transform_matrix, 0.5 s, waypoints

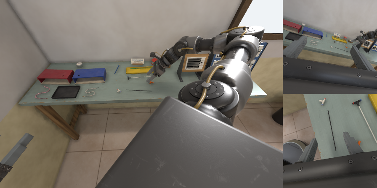R 415 -583 142, 52 33 -79, 53 -85 0, 66. L 464 53 327, 49 -87 -7, -85 -50 16, 110. Camera 96 -64 649, 39 -54 -75, -81 -59 0
right matrix: 0.668 0.532 0.521 0.415 0.419 -0.847 0.327 -0.583 0.615 0.000 -0.789 0.142; gripper: 0.066
left matrix: 0.175 -0.851 0.495 0.464 0.020 -0.499 -0.866 0.053 0.984 0.162 -0.070 0.327; gripper: 0.110

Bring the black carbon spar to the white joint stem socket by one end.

right matrix: 0.668 0.532 0.520 0.415 0.419 -0.847 0.328 -0.587 0.615 -0.002 -0.789 0.012; gripper: 0.026
left matrix: 0.175 -0.851 0.495 0.464 0.021 -0.499 -0.866 0.053 0.984 0.162 -0.070 0.327
